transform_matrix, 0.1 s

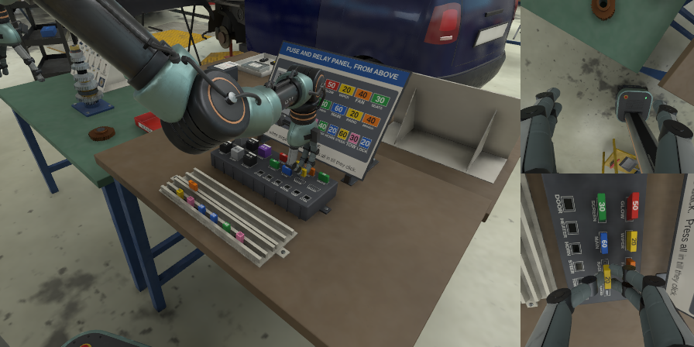R 476 -529 950, 9 -4 -100, 89 -44 9, 2, tips 0 -10 144, 12 10 146, -12 9 146. L 514 360 1084, 0 0 -100, 0 -100 0, 126, tips 0 75 145, 12 -74 147, -12 -74 147. Base. Camera -226 -625 1442, 78 23 -59, 29 -96 1
right matrix: 0.438 0.895 0.085 0.476 0.899 -0.436 -0.041 -0.529 0.000 0.094 -0.996 0.950; gripper: 0.002; thumb: 0.000 -0.010 0.144; index: 0.012 0.010 0.146; middle: -0.012 0.009 0.146
left matrix: 1.000 0.000 -0.002 0.514 0.000 -1.000 0.000 0.360 -0.002 0.000 -1.000 1.084; gripper: 0.126; thumb: 0.000 0.075 0.145; index: 0.012 -0.074 0.147; middle: -0.012 -0.074 0.147
base: 0.000 0.000 0.000

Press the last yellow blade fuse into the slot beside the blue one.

right matrix: 0.438 0.895 0.087 0.475 0.899 -0.436 -0.044 -0.529 -0.002 0.097 -0.995 0.950; gripper: 0.000; thumb: 0.000 0.020 0.125; index: 0.012 -0.013 0.134; middle: -0.012 -0.014 0.134
left matrix: 1.000 0.000 -0.001 0.514 0.000 -1.000 -0.001 0.360 -0.001 0.001 -1.000 1.084
